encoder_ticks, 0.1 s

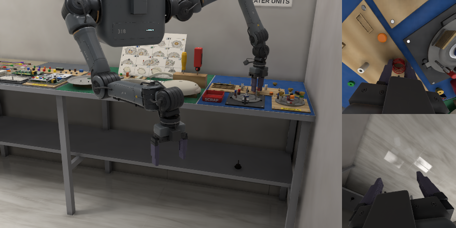R joints 30 -7 -11 69 0 -100 13, 587 -120 -3, 0 0 -100, 0 -100 0, 94. L joints -9 116 -67 99 -12 17 96, 145 689 29, 0 0 -100, 0 -100 0, 35. Torso joints 538. Base. Camera 1499 -656 531, -81 48 -34, 50 86 2
2390,1973,1921,2835,2043,912,2200,94,1946,3364,1283,3170,1911,2243,3141,35,538,0,0,2048

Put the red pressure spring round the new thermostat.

2390,1972,1921,2834,2043,913,2201,94,1950,3374,1279,3176,1912,2247,3142,30,538,0,0,2048
